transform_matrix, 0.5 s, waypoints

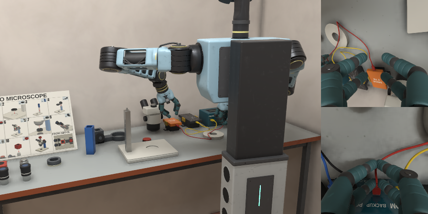R 552 -162 43, 22 0 -97, -17 99 -4, 0, tips 19 -2 132, 19 9 133, -19 12 131, -19 -4 131. L 428 170 151, 19 -38 -91, 12 93 -36, 22, tips 19 19 131, 19 -19 131, -19 -19 131, -19 19 131. Base. Camera -1159 585 607, 94 -21 -25, -22 -97 -1
right matrix: -0.960 -0.166 0.225 0.552 -0.171 0.985 -0.003 -0.162 -0.221 -0.041 -0.974 0.043; gripper: 0.000; thumb: 0.019 -0.002 0.132; index: 0.019 0.009 0.133; middle: -0.019 0.012 0.131; ring: -0.019 -0.004 0.131
left matrix: -0.973 0.122 0.194 0.428 0.041 0.926 -0.375 0.170 -0.226 -0.357 -0.906 0.151; gripper: 0.022; thumb: 0.019 0.019 0.131; index: 0.019 -0.019 0.131; middle: -0.019 -0.019 0.131; ring: -0.019 0.019 0.131
base: 0.000 0.000 0.000

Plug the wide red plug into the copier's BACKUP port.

right matrix: -0.960 -0.163 0.229 0.556 -0.168 0.986 -0.001 -0.161 -0.225 -0.039 -0.973 0.043; thumb: 0.019 0.010 0.126; index: 0.019 -0.011 0.123; middle: -0.019 -0.001 0.126; ring: -0.019 0.010 0.124
left matrix: -0.974 0.121 0.193 0.430 0.041 0.926 -0.376 0.171 -0.224 -0.358 -0.906 0.150; thumb: 0.019 0.019 0.130
